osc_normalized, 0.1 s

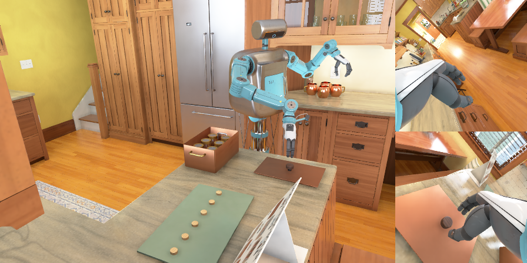R 544 -439 106, 0 0 -100, 53 -85 0, 54, tips 15 12 124, 24 82 126, 6 81 126. L 326 474 323, 0 0 -100, -99 -15 0, 44, tips 15 -18 124, 24 -76 125, 6 -76 126. Base. Camera 1279 -1594 735, -73 58 -36, 64 77 -5

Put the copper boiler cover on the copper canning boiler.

[0.016, -0.016, -0.072, 0.000, 0.000, 0.000, -0.13, 0.000, 0.000, 0.000, 0.000, 0.000, 0.000, 0.000, 0.000, 0.000, 0.000, 0.000, 0.000, 0.000, 0.000, 0.000, 0.09, 0.000, 0.000, 0.000, 0.000, 0.000, 0.000, 0.000, 0.000, 0.000, 0.000, 0.000, 0.000]
